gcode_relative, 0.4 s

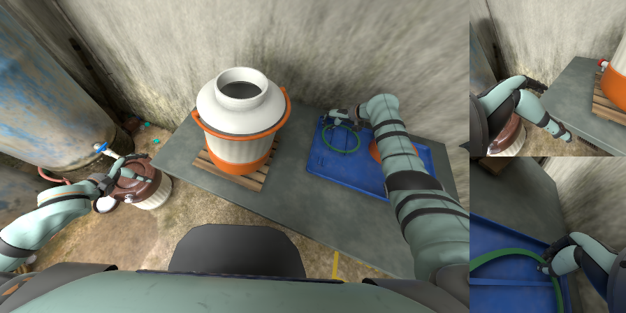R 617 -385 797, 0 0 -100, 78 62 0, 7, tips 13 29 105, 18 48 106, 3 48 106. L 348 301 879, 32 -62 -72, -88 -47 0, 81, tips 13 11 103, 18 -88 104, 3 -90 105. Base. Camera 137 3 1339, 50 3 -87, 4 -100 -1

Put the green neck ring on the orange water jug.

T1 G91 G1 X0.0 Y0.0 Z0.0 A0.0 B0.0 C0.0 S0.0
T1 M100 (thumb) 0.9 9.8 -2.7
T1 M100 (index) 0.1 -2.8 -1.5
T1 M100 (middle) 0.2 -3.9 -1.9
